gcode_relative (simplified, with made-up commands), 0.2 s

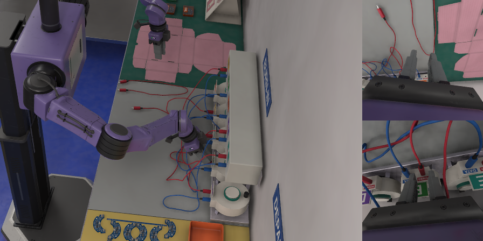R 633 -129 879, 57 0 -82, -1 100 0, 26. L 406 311 999, 13 -4 -99, 31 95 0, 27. Base. Camera 500 -1442 2329, 1 72 -70, 99 7 9

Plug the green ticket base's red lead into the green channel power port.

T1 G91 G1 X-24.5 Y-0.3 Z19.7
